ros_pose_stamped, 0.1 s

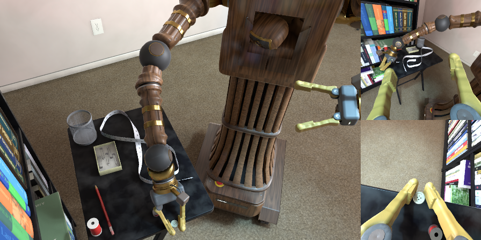R 679 -145 219, 46 38 -80, 64 -77 0, 13. L 420 93 522, 8 -97 -23, -91 -16 39, 100. Camera 1014 -30 1020, -66 -21 -72, -30 95 1
right_pose: {position: {x: 0.6788, y: -0.1452, z: 0.2185}, orientation: {x: -0.893, y: -0.322, z: -0.295, w: 0.108}}
right_gripper: {position: 0.0126}
left_pose: {position: {x: 0.4205, y: 0.0927, z: 0.5216}, orientation: {x: 0.673, y: -0.404, z: 0.360, w: 0.504}}
left_gripper: {position: 0.1000}

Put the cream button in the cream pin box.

right_pose: {position: {x: 0.6770, y: -0.1511, z: 0.2372}, orientation: {x: -0.893, y: -0.322, z: -0.295, w: 0.108}}
right_gripper: {position: 0.0076}
left_pose: {position: {x: 0.4205, y: 0.0927, z: 0.5217}, orientation: {x: 0.672, y: -0.404, z: 0.361, w: 0.504}}
